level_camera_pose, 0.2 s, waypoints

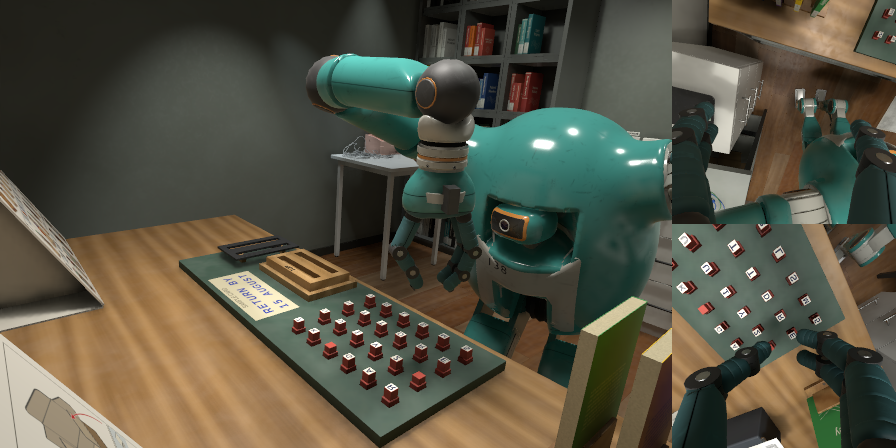R 137 230 541, 4 100 4, 99 -4 15, 24, tips 0 -21 145, 12 20 146, -12 20 146. L 472 54 484, -1 100 1, -77 -1 64, 126, tips 0 75 145, 12 -74 147, -12 -74 147. Base. Camera 376, 1 29 96, 100 -4 0
R534557385504600504599496515024t500500500i500500500m500500500 L618514371499600501423499564126t500500500i500500500m500500500 B500500500

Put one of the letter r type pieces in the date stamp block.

R534562385504600504599495515024 L618513371500600500423500563126
